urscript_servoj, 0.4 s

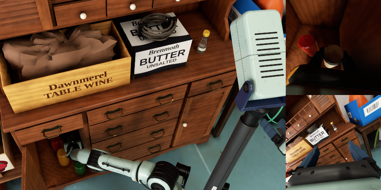R joints -6 -55 -2 134 58 44 117, 207 -131 856, 71 69 -14, 61 -70 -37, 94. L joints 87 86 35 42 79 22 45, 142 777 134, 59 49 -64, 64 -77 -1, 59. Torso joints 11. Camera -551 139 1763, 58 19 -79, 39 -92 7
servoj([-0.0990, -0.9658, -0.0390, 2.3394, 1.0200, 0.7733, 2.0467]) # right
rq_move(0) # right
servoj([1.5125, 1.4969, 0.6166, 0.7259, 1.3765, 0.3870, 0.7775]) # left
rq_move(95) # left
set_torso([0.011])

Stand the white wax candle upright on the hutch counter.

servoj([-0.0993, -0.9660, -0.0402, 2.3393, 1.0196, 0.7739, 2.0463]) # right
servoj([1.6011, 1.4321, 0.6889, 0.8958, 1.4343, 0.3577, 0.6173]) # left
rq_move(123) # left
